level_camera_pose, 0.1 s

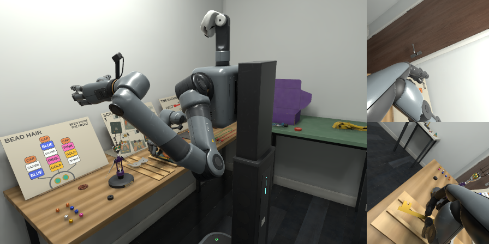R -155 499 1093, -8 100 2, -57 -3 -82, 0, tips 17 37 108, 25 54 107, 6 45 63, -13 42 57. L -317 80 786, -41 -9 91, 87 -33 36, 96, tips 17 13 122, 29 -106 123, 6 -107 125, -18 -107 121. Base. Camera 1378, -1 28 96, 100 4 0
R461625523492600502443497418000t500500500i500500500m500500500r500500500 L421520446459491591587467536096t500500500i500500500m500500500r500500500 B500500500

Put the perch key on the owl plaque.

R467622528489599506464501407000t502508495i500495497
